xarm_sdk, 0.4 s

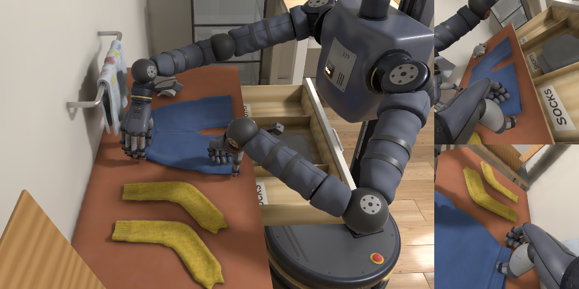R 684 -40 778, 0 0 -100, 46 89 -1, 46, tips 15 16 124, 21 77 126, 4 77 125, -12 78 122, -27 80 109. L 465 95 776, 0 0 -100, -5 100 0, 42, tips 15 -19 124, 21 -75 125, 4 -75 125, -13 -76 122, -27 -78 109. Base. Camera 743 906 1550, -22 -74 -63, -96 28 0
right.set_servo_cartesian([683.8, -40.3, 778.1, -179.6, -0.1, 152.7])
right.set_gripper_position(404)
right.move_thumb(15.0, 16.4, 124.4)
right.move_index(20.9, 77.0, 125.5)
right.move_middle(4.0, 77.1, 125.3)
right.move_ring(-12.4, 77.9, 121.7)
right.move_little(-27.3, 80.0, 109.4)
left.set_servo_cartesian([465.4, 95.3, 775.8, -180.0, 0.0, -177.4])
left.set_gripper_position(368)
left.move_thumb(15.0, -18.7, 124.1)
left.move_index(20.8, -75.1, 125.4)
left.move_middle(3.9, -75.5, 125.3)
left.move_ring(-12.6, -76.3, 121.9)
left.move_little(-27.5, -78.2, 109.5)
base.move(0.0, 0.0, 0.0)

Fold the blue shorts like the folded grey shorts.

right.set_servo_cartesian([684.3, -40.1, 770.3, -180.2, 0.3, 152.7])
right.set_gripper_position(406)
right.move_thumb(15.1, 16.2, 124.5)
right.move_index(20.9, 76.9, 125.6)
right.move_middle(4.1, 77.0, 125.4)
right.move_ring(-12.4, 77.7, 121.7)
right.move_little(-27.3, 79.8, 109.4)
left.set_servo_cartesian([467.2, 96.1, 770.2, -180.0, 0.0, -177.4])
left.move_thumb(15.2, -18.7, 124.2)
left.move_index(20.8, -75.2, 125.4)
left.move_middle(3.9, -75.5, 125.2)
left.move_ring(-12.7, -76.8, 121.9)
left.move_little(-27.4, -78.3, 109.5)
